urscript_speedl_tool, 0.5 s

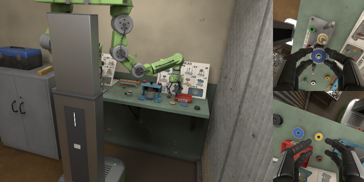R 303 535 1316, 0 100 0, -100 0 -6, 35, tips 18 -26 147, 18 25 147, -18 25 146, -18 -26 147. L -305 505 1539, -1 100 0, -2 -1 100, 30, tips 19 24 146, 18 -22 146, -18 -23 146, -18 24 146. Base. Camera 626, 2 37 93, 100 -4 0

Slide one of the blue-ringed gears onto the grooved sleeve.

speedl(in_tool([0.000, 0.000, 0.000, 0.00, 0.00, 0.00]), a=5) # right
rq_move(184) # right
set_thumb([0.000, 0.000, 0.000]) # right
set_index([0.000, 0.000, 0.000]) # right
set_middle([0.000, 0.000, 0.000]) # right
set_ring([0.000, 0.000, 0.000]) # right
speedl(in_tool([-0.001, -0.002, 0.080, 0.00, 0.00, 0.00]), a=5) # left
rq_move(225) # left
set_thumb([0.000, 0.000, 0.000]) # left
set_index([0.000, 0.000, 0.000]) # left
set_middle([0.000, 0.000, 0.000]) # left
set_ring([0.000, 0.000, 0.002]) # left
set_base([0.000, 0.000, 0.000])
